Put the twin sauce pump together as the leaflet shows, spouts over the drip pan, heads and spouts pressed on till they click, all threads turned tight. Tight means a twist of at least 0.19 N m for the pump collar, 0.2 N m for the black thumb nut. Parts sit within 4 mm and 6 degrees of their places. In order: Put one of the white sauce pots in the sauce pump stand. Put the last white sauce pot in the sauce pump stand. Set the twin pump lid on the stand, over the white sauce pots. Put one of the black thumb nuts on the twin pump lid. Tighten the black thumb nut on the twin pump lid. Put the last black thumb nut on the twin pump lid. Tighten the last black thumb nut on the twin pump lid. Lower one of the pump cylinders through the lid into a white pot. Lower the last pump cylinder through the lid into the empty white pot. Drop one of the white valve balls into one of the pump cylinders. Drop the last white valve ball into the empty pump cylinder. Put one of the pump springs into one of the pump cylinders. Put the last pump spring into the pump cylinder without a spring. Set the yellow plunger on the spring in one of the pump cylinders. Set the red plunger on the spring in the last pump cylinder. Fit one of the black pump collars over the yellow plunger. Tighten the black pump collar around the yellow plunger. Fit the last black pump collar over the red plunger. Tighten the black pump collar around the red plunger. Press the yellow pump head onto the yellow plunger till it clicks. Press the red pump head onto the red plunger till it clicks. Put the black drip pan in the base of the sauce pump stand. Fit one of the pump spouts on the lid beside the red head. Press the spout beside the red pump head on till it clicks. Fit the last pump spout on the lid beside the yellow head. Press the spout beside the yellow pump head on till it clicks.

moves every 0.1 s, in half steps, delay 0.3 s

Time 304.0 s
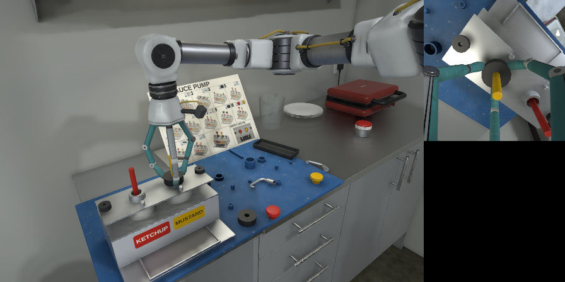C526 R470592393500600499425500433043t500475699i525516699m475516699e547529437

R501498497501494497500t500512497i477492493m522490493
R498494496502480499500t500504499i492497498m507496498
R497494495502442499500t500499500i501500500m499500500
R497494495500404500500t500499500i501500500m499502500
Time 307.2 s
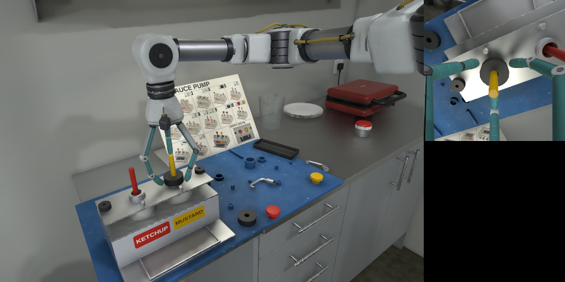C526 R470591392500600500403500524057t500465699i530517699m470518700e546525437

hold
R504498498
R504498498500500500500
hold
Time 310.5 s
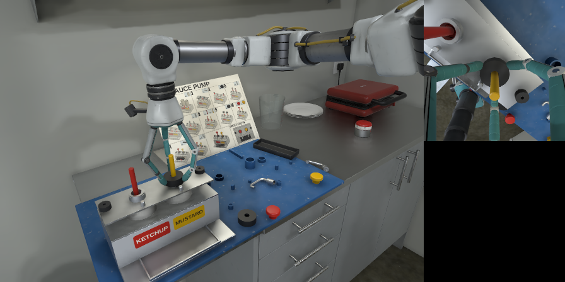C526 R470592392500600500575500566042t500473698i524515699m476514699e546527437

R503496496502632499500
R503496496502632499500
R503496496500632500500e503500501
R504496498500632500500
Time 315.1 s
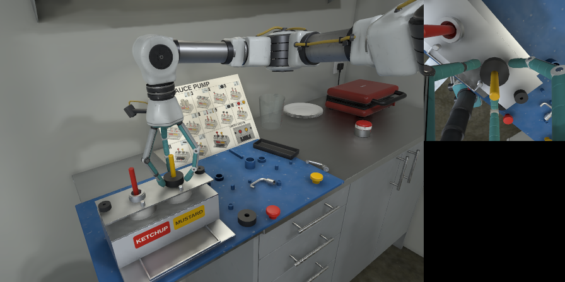C526 R470592392500600500566500575052t500468700i529516699m472517699e546527436

Rt500508498i491495498m509494498
Rt500516495i481488494m520489494
R501498497500506500500t500522493i473484491m527485490
R504498498500544500500
R504498498500586500500t500520494m526485490
R504498498500616500500i474485491m525483491
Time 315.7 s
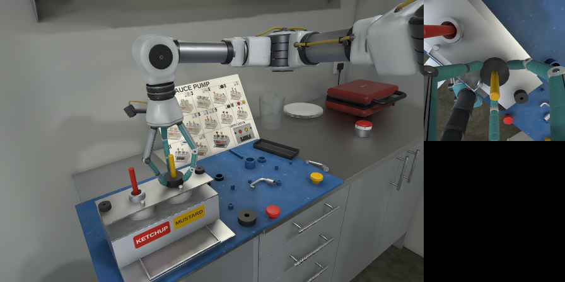C526 R470592392500600500566500575043t500473699i525515699m475514699e546527436

R504498498500620500500i473486491e506498504
R504498498500598500500
R504498498500570500500
R504498498500552500500
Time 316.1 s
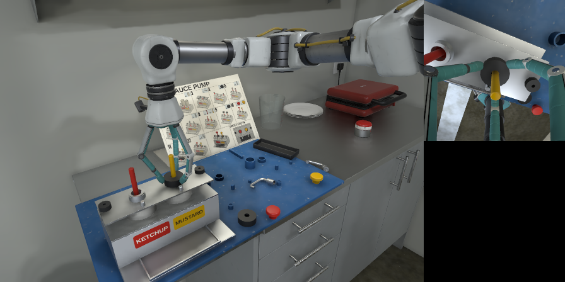C526 R470592392500600500595500531042t500473699i525514699m477515699e546528436

R505498497500544500500
R505498497502544499500
R504498498502544499500
R503498496500544500500
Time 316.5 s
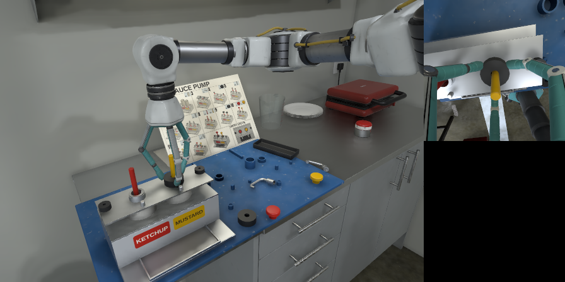C526 R470592392500600500599500486042t500473699i525514699m476514699e546527437

R503498496500542500500
R504498498500542500500
R503498496500544500500
R503498496500544500500
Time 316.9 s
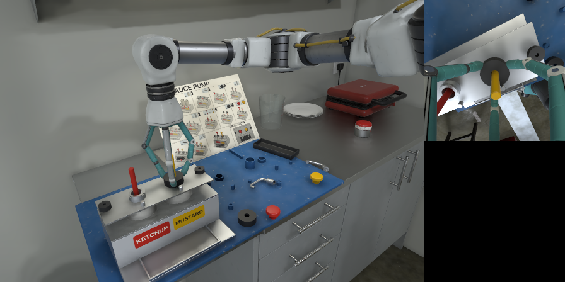C526 R470592392500600500591500459042t500473699i525513699m476514699e546528436

R504498496500544500500i473488491m524483491
R504498498500544500500
R504498498500542500500
R504498498500534500500i471490490m522482491
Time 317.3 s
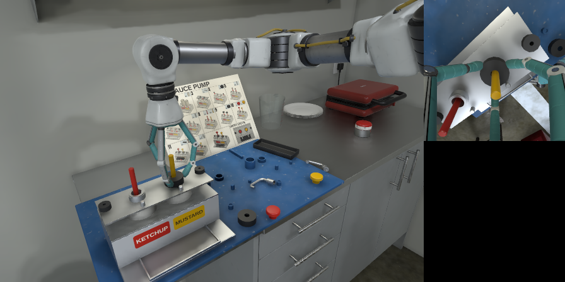C526 R470592392500600500577500436042t500473699i525512699m477515699e546528436

R505498497500524500500
R505498497500518500500
R504496498500494500500i470492490m521480491
hold
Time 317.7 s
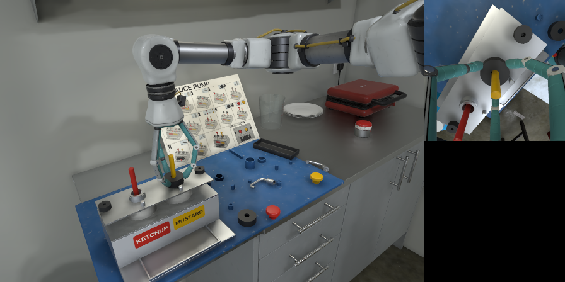C526 R470592392500600500559500420042t500473699i526512699m477515699e546528436

hold
hold
hold
R503494496t500511498i484495496m513489496
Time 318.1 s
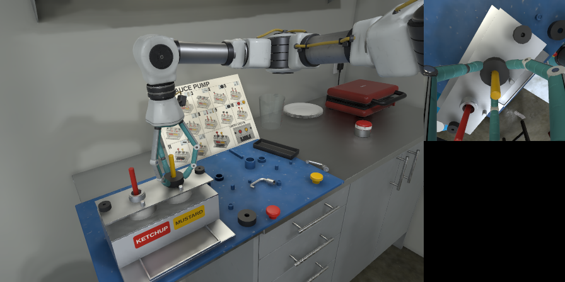C526 R470592392500600500560500420042t500473699i525513699m476514699e546528436

R503490496t500501500i498499500m501499500
R507476496500498500500t500499500i501500500m499500500
R514458497500492500500t500499500i501501500m499501500
R530432496501472502500t500499500i502501500m499501500
R545418496500452500500t500495500i505503500m495503500
R564422493500434500500t500489500i509506500m491505500
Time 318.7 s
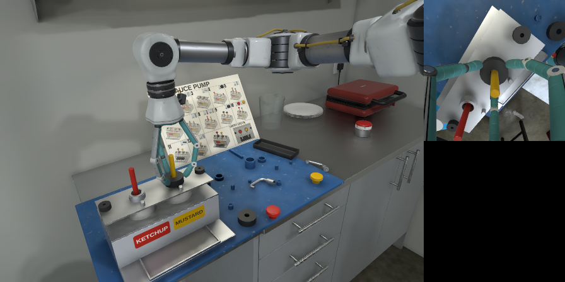C526 R470590392500600499561499421044t500471699i525513699m475514699e546528436

R577442493500426500500
R586490493502422499500m495503500
R585534496502422499500
R581566496499420498500
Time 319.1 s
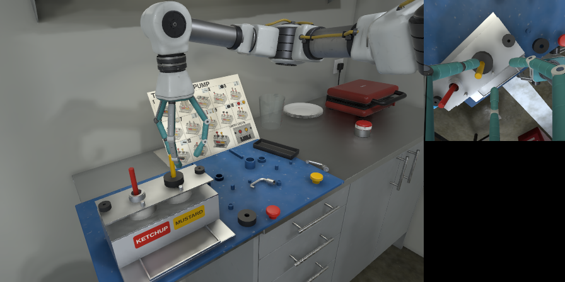C526 R479576391499600500583500444061t500463699i533518699m468519699e550523439

R576578496499420498500
R573584495499420498500
R568586493500422500500
R566592494500426500500
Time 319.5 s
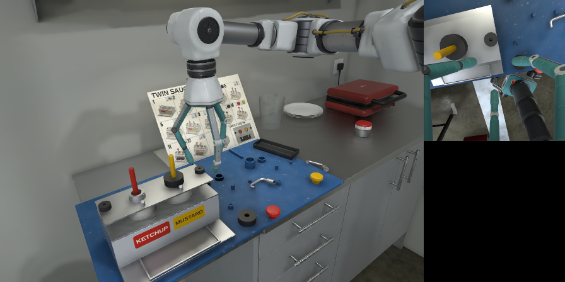C526 R493583391500600500600500491067t500460699i535520699m465520699e562520443

R564596495500430500500
R560594495498436501500
R554586496498444501500
R538568496500462500500
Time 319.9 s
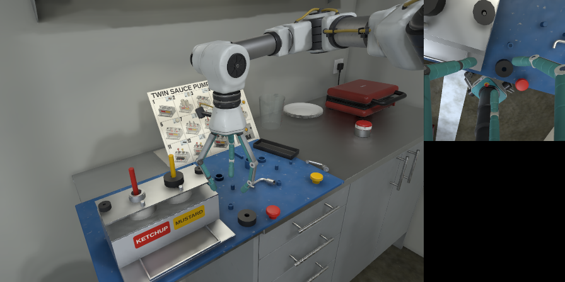C526 R506600390500600500592500539067t500460699i535520699m465520699e573517446

R525550496
R512528496500494500500
hold
hold
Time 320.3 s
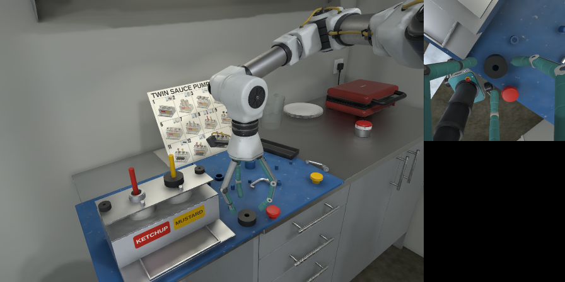C526 R514615390500600500575500566067t500460699i535520699m465520699e577516446

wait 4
R501498497
hold
hold
R501504497
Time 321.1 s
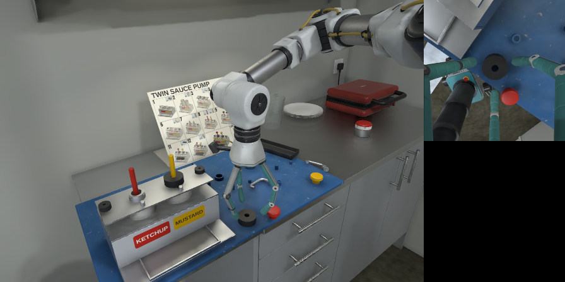C526 R515618390500600500574500567067t500460699i535520699m465520699e577516446

R502512499
R502522499
R502528499
R503524496
R503516496
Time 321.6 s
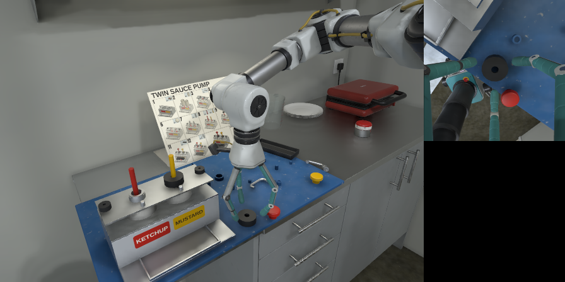C526 R515619390500600500574500567067t500460699i535520699m465520699e577517446

hold
hold
hold
Rt500502500i498499500m502499500
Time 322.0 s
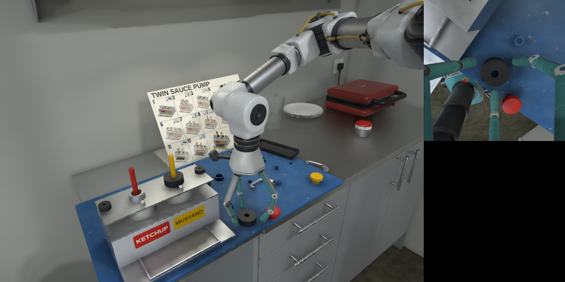C526 R515624390500600500574500567067t500460699i535520699m465520699e576519446

Rt500504500i496498500m504497500
Rt500504500i496498500
Rt500504500i496498500m504498500
Rt500504500i496498500m504498500
Rt500504500i496498500m504498500
Rt500504500i496498500m504498500
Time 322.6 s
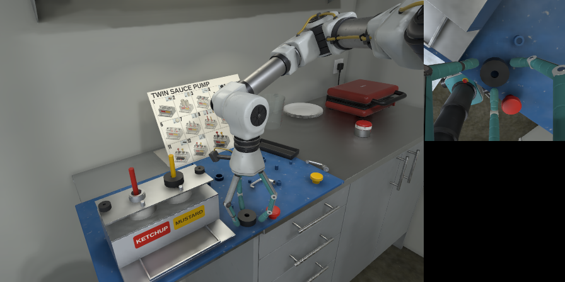C526 R515624390500600500574500567059t500464699i531518699m469518699e576519446

Rt500504500i496498500m504498500
Rt500504500i496498500m504498500
Rt500504500i499500500m500499500
Rt500503499i494497498m505497498
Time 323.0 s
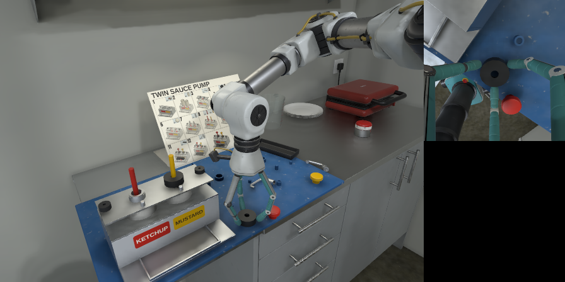C526 R515624390500600500574500567048t500470699i527515699m474515699e576519446

Rt500509497i486492496m514492496
Rt500515495i479487493m522488493
Rt500516496
R501496497i479488493
R498478496
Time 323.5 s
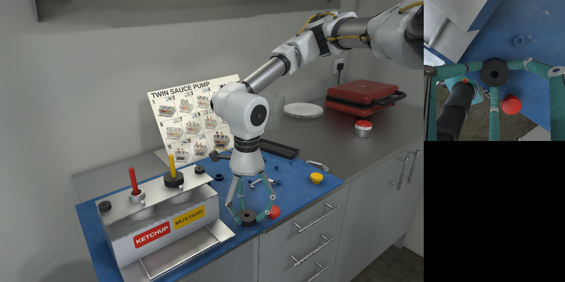C526 R515624390500600500574500567044t500472699i525515699m475514699e576519446

R494456496500496500500
R481426494500482500500t500514496m521488493
R470404490500466500500
R459390489500456500500
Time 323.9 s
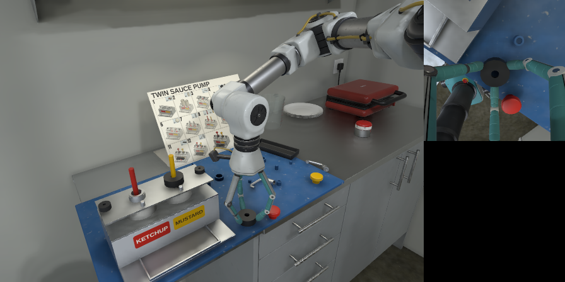C526 R515623390500600500574500567042t500474698i525514699m476514699e576519446

R452384488500450500500
R442388486500448500500
R432394485500444500500e445516489
R425404484502434499500e429518484
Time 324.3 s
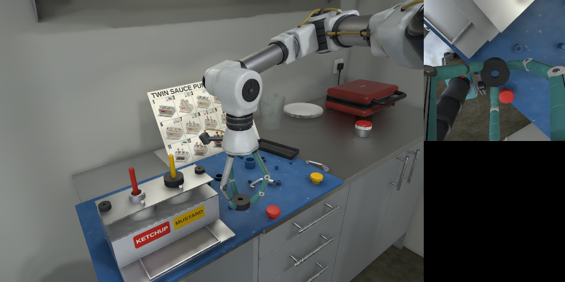C526 R510607389500600500562500579042t500474698i525514699m476514699e575517446

R422412483502424499500
R419418480502418499500
R417424481500416500500
R410430480501414502500
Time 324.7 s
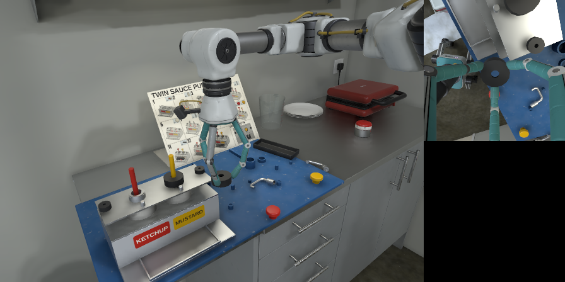C526 R497588387500600499530501596042t500474698i524514699m476514699e565520444

R407438479501414502500
R411454479501414502500e421494459
R417472481501416502500e435484463
R422486483501416502500e445486467
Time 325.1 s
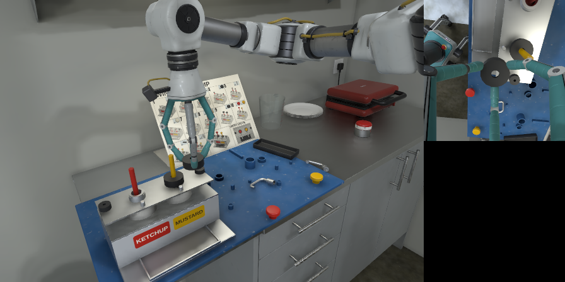C526 R482574384501600499477501597042t500474698i524514699m476514699e548523438

R425496484501416502500t500513497i478488493m521489493e446492464
R422508483501424502500e447498461
R425520484501434502500
R445528487501454502500
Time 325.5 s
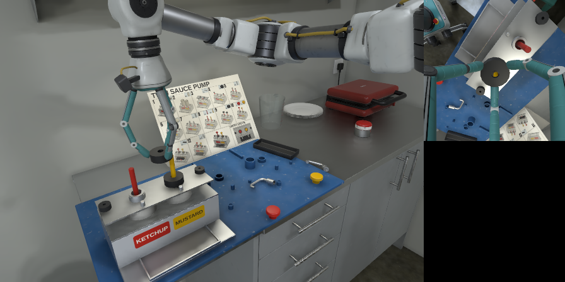C526 R465568381501600499430501572042t500474698i524514699m476514699e534521430

R469530491501470502500
R488520495
hold
hold
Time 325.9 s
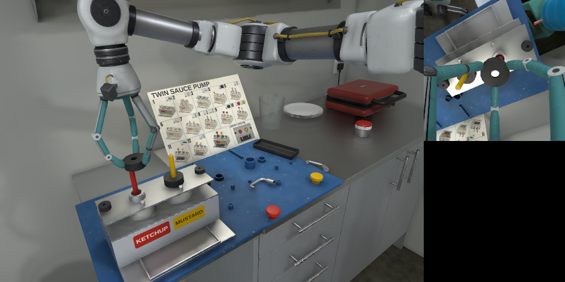C526 R451572379501600500407501536042t500474698i524514699m476515699e525521423

R504498498
hold
hold
hold
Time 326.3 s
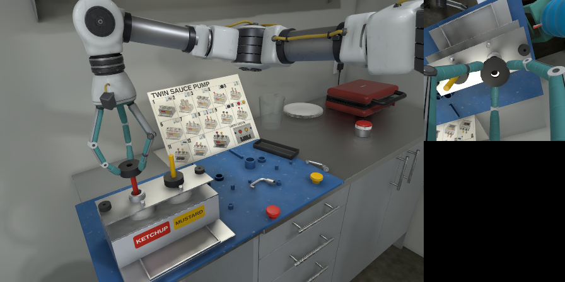C526 R450574378501600500405501530042t500474698i524514699m476515699e524522422

R503500496
R503502496
R503504496
R504506498
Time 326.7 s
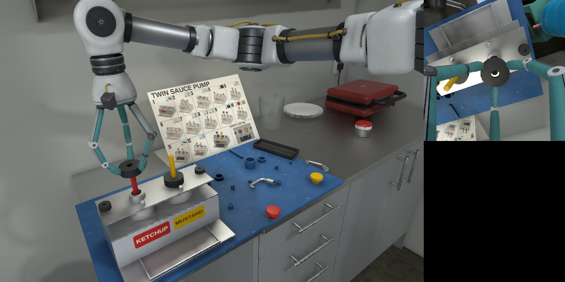C526 R450575379500600500405500531042t500474698i524514699m476515699e524522423

R504506498
R504506498
R503504496
hold
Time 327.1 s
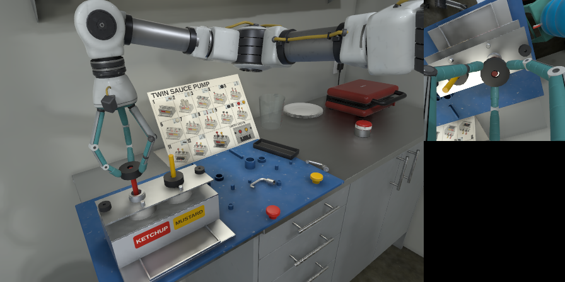C526 R450576379500600500405500531042t500474698i524514699m476515699e524523423

hold
hold
R504504498
R504514498
R504526498
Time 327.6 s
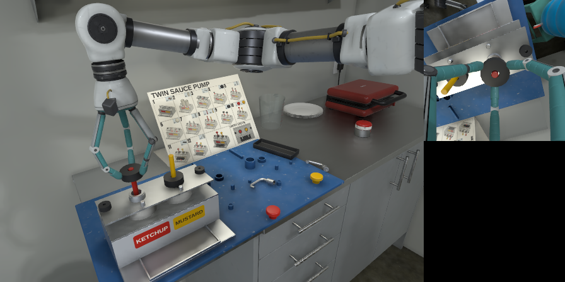C526 R450577378500600500405500531042t500474698i524514699m476515699e524523423

R501534497
R503536496
R504534498i477489493m522489493
R504524498
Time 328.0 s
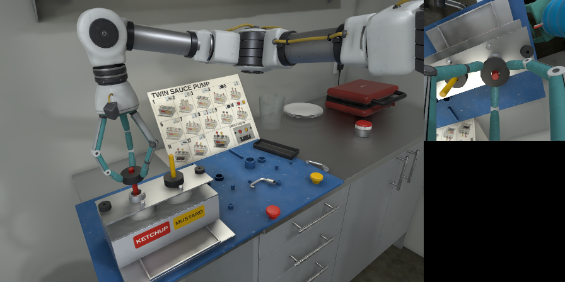C526 R450580379500600500405500531042t500474698i524514699m476515699e525524423

R504516498
hold
hold
hold
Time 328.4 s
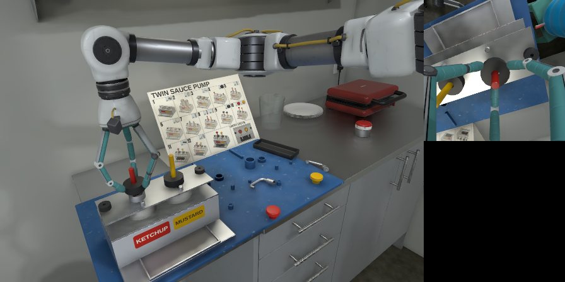C526 R450586379501600500405501531042t500474698i524515699m476515699e525527423

R501498497
R501502497
R501506497
R502510499
R504510498
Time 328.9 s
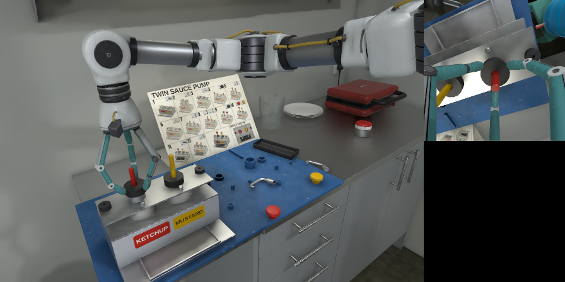C526 R450588379500600500405500531042t500474698i524515699m476515699e526527423

R504510498
R504508498
R503506496
R501496497
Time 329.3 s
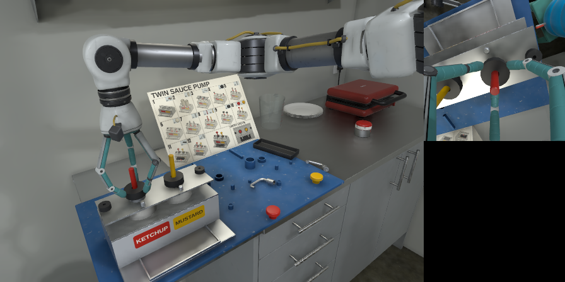C526 R450590379500600500405500531042t500474698i524515699m476515699e526528423

Rt500513497i480489494
R503496496
hold
hold
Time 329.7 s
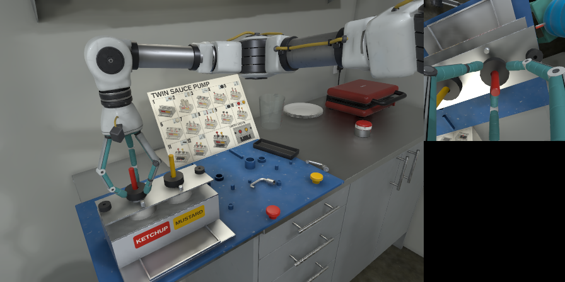C526 R450590379500600500405500531042t500473698i523514698m475514699e526528423

hold
R503498496500544500500t500516496i478488493m526489492
R502498495500590500500t500517495i476487492m528488490
R502498495500620500500t500518495i476486492
R500498496502628499500
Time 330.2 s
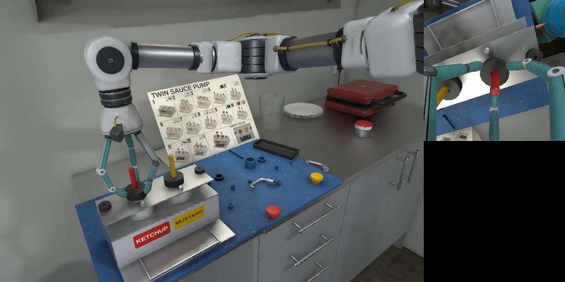C526 R450590379500600500405500532042t500473698i523514698m475514699e526528423

R500498496502628499500
R500498496500628500500
R498498496500628500500
R498498496500630500500
